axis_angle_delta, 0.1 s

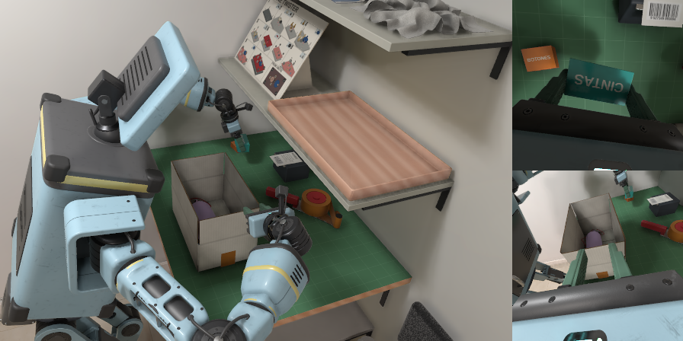R 410 -174 1124, -1 93 -38, 100 1 0, 36. L 622 437 932, 36 -7 -93, -20 -98 0, 84. Base. Camera 23 -946 1861, 36 73 -58, 92 -39 7

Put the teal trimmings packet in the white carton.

right position: 0.0 0.0 0.0; rotation: -0.77 -0.56 -0.30 0.1
left position: -4.9 -1.3 3.3; rotation: -0.09 0.09 0.99 4.0; gripper: 8.2
base: 0.0 0.0 0.0
